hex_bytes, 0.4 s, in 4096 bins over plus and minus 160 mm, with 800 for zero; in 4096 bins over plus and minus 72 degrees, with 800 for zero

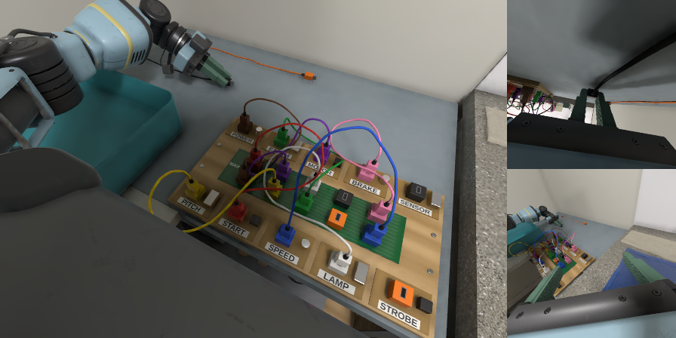R 447 163 15, -34 40 85, 93 -1 38, 110. L -78 380 563, 77 59 -22, 28 -1 96, 17. Base. Head 28 55. Camera 1263, 0 82 57, 100 0 0

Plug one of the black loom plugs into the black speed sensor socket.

80080080080080080000036978067678589F9ABFFF804800800800800
